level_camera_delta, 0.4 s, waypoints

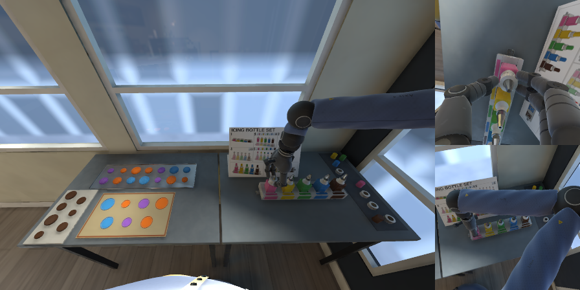R 274 599 426, 0 100 2, -16 -2 99, 34, tips 0 -29 176, 15 26 177, -15 28 177. Base. Camera 1526, 0 66 75, 100 0 0

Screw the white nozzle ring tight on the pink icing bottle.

R503501501499414500503t500499500i500502500m500501500 B500500500
